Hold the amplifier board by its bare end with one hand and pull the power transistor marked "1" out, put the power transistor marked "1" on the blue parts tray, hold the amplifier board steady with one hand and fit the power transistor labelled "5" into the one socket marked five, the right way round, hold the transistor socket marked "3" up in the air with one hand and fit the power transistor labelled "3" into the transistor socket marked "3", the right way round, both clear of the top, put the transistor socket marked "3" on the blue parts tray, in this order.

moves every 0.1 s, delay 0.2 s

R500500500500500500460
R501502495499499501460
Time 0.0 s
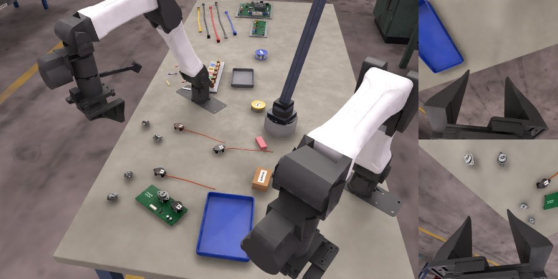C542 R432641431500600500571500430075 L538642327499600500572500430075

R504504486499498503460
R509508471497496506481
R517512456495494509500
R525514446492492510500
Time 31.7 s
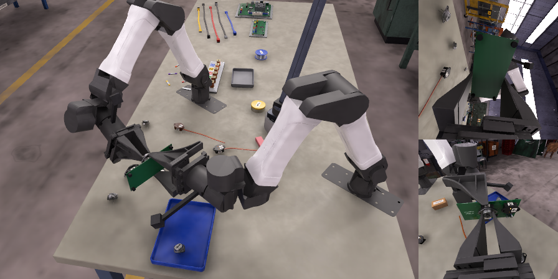C542 R462636383562535430430483430018 L465635383428498569505400502059

R500499500 L499499499500499500500
R501498500 L499499501500500500500
L500499501
L500499500500500501500
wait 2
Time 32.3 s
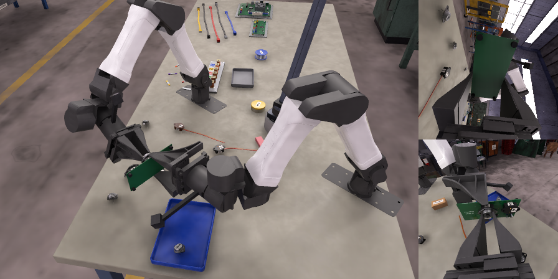C542 R462635383562535430430483430018 L465635384429498570506400502059

L499499499499500500516
hold
hold
hold
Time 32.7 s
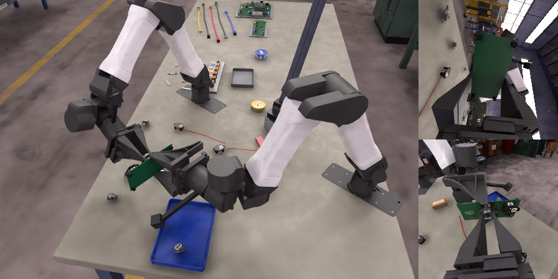C542 R462635383562535430430483430018 L465635383429498570506400503075

L501499500
R497499503499499500500 L504499497500500501500
R494499505499499501500 L507499493501500500500
R494503503500497507500 L511498487503499498500
R497508500502496514500 L513497483506499494460
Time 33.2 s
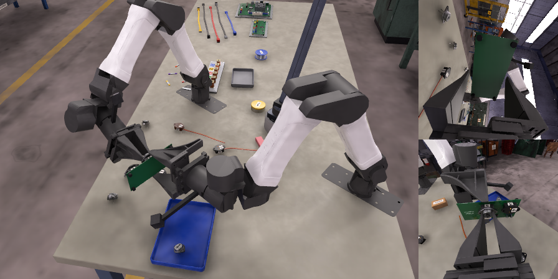C542 R461636383562536430431483430018 L466635383429498570506400503075

R502514494503493522500 L512495482513497488460
R507517489503490528500 L508493483519496483464
R509518487503487531500 L506492485524496479500
R508517488504486532500 L506492487526496477500
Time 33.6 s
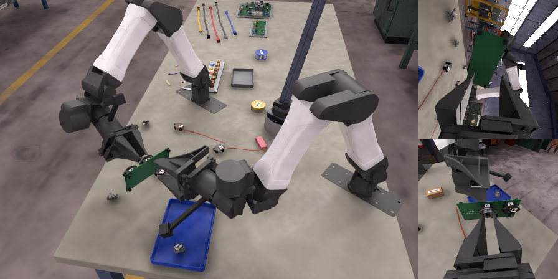C542 R461640382557551435440472425018 L470634377426498568495400491035

R507515491504486532500 L508493489527495477500
R505513493504485531500 L509495490528495478500
R503513495505483530500 L509498492528495478500
R501513497506482530500 L509502493529495478500
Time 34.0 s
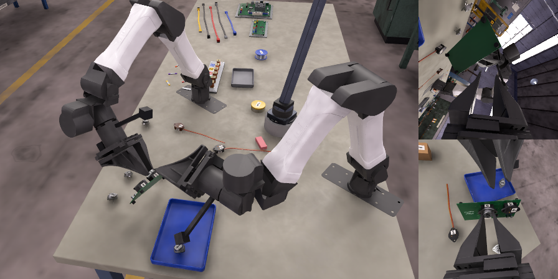C542 R463646378541575448470457415018 L472631372422498562469414459030

R498513499506482530500 L510503494529495479500
R496513500506482530500 L510503494530495480500
R494511501507481529500 L511502495530495480500
R492508501508481529500 L511501496530495480500
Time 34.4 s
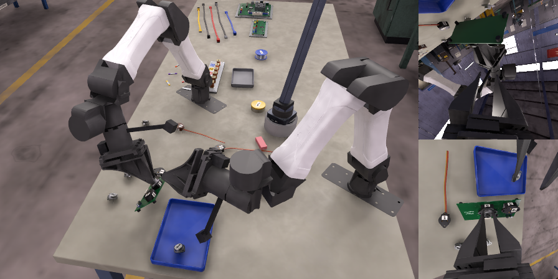C542 R463651378517591462508460408018 L476631369418499557452447430030

R492503501508481528500 L511499497530494481500
R491501501509481527500 L511498498531494482500
R491500500508483524500 L511497498531494483500
R493502500507486519500 L511495498531495483500
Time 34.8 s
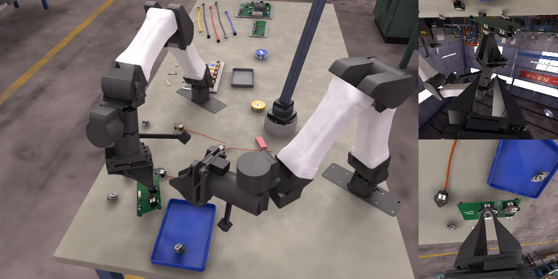C542 R461654378493596472538477411018 L479632368414500551449486415030

R496504500504492512500 L510493498531495483500
R498505499502496506500 L509492498532494484500
R499505499 L509491498533494484500
L509490497533494485500
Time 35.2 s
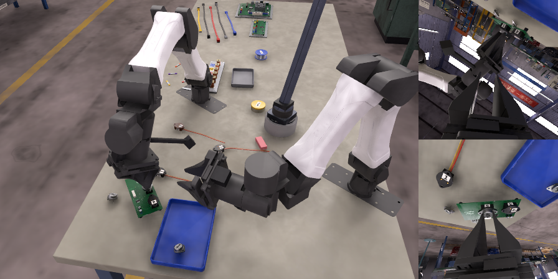C542 R458655378473594479558498418018 L484630367410500544459537417030

L508488496533494486500
R499500499 L507488496533494486500
L507490495533494487500
L506494493533494487500
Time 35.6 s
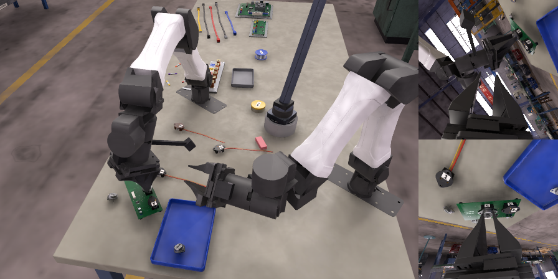C542 R458656378472594479558499419018 L487626366407501537476575439030

L505498492534494488500
L505500491534494489500
L505502490533494490500
L504503490531494490500
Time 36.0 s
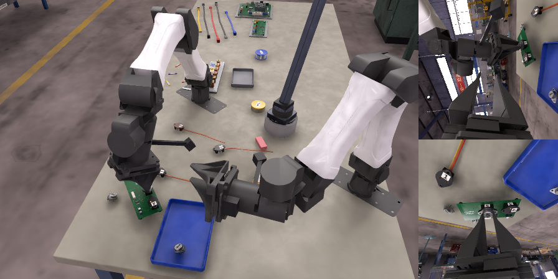C542 R458656378472594479558499419018 L489624363405502531494597476030

L503502491525495492500
L502501493518496495500
L501501496510498498500
hold
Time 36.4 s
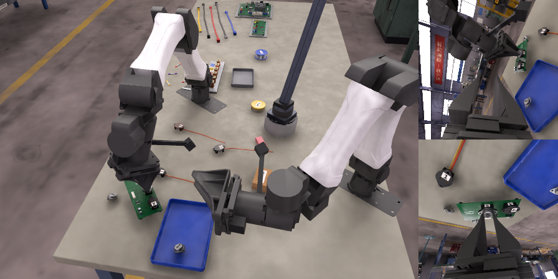C542 R458656378472594479558499419018 L490625360403503525507599513030

L500500499
hold
R499501499
R499504499
R499507498499500501500
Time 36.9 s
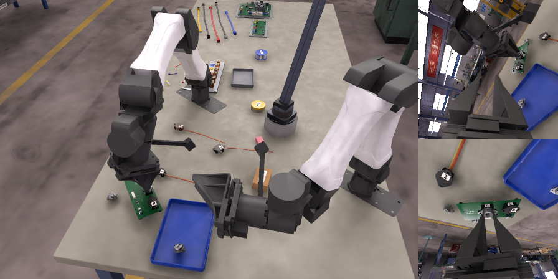C542 R458656378472594479558499419018 L491625359403503524508598518030

R499511499
R499514499
R499513499
R498511499499500500513
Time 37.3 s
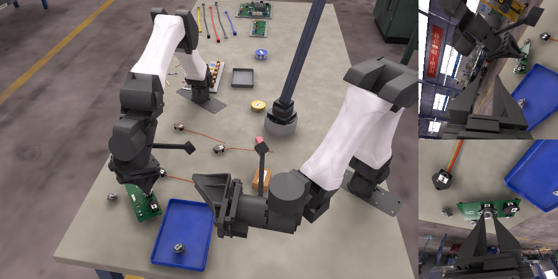C542 R458660378472593478558499419018 L491625359403503524508598518030

R499507499
hold
hold
hold
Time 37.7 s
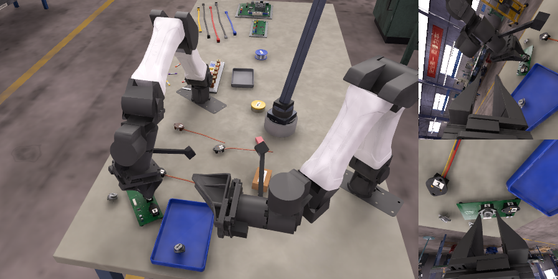C542 R458662378472593478558498419031 L491625359403503524508598518030

hold
R501495501
R503489502
R509482507501501500500
R517478513501503500509
R532479523501505500500
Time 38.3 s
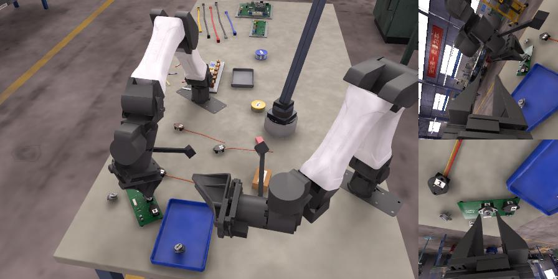C542 R458660378472593478558498419031 L491625359403503524508598518030

R544484533501506500500
R550491542502507500500
R549496548501508500500
R548500552501509501500
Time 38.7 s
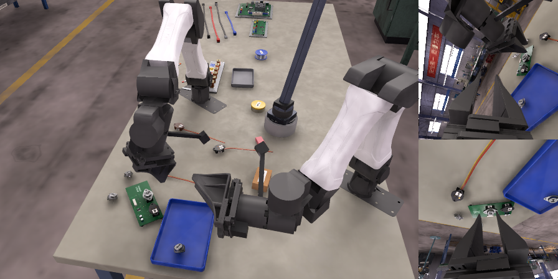C542 R471653388471594481553499415031 L491625359403503524508598518030

R547503554501509503500
R548504552500510504500
R547505549498511505500
R539509543497510506500
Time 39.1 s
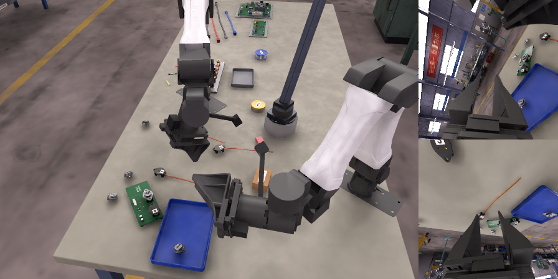C542 R490653406467593485543501410040 L491625359403503524508598518030

R528513535496508506500
R516514523497505504500
R506513511
hold
